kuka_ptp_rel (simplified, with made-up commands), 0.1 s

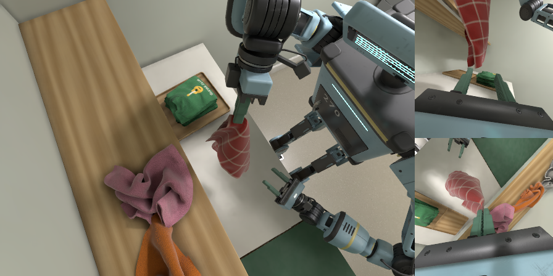R joints 139 19 -68 74 -78 100 -92, 516 -53 588, 31 33 -89, 35 84 42, 2. L joints 41 52 -65 116 -146 -28 6, 385 70 184, 43 -86 27, -90 -45 0, 49. Torso joints 452. Base. Camera 670 116 1044, -15 -31 -94, -91 42 0

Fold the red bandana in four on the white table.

R: PTP_REL {A1 0.28, A2 0.14, A3 -0.61, A4 0.72, A5 -0.54, A6 0.19, A7 2.09}
R: GRIP(0.0)
L: PTP_REL {A1 0.00, A2 0.07, A3 0.09, A4 0.18, A5 0.09, A6 0.12, A7 -0.01}
L: GRIP(61.0)
